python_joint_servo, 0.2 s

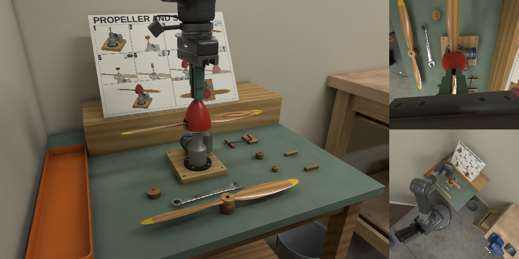R joints -27 42 74 0 64 112, 584 194 206, 0 0 -100, 100 8 0, 7. Torso joints 494. Base. Camera 17 411 396, 85 -32 -42, -35 -94 -1
arm.servo_j([-0.470, 0.726, 1.285, -0.001, 1.125, 1.962])
arm.gripper.move(0.007)
torso.move(0.494)
base.move(0.000, 0.000, 0.000)

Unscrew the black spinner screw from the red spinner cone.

arm.servo_j([-0.469, 0.725, 1.286, 0.000, 1.127, 1.472])
arm.gripper.move(0.000)
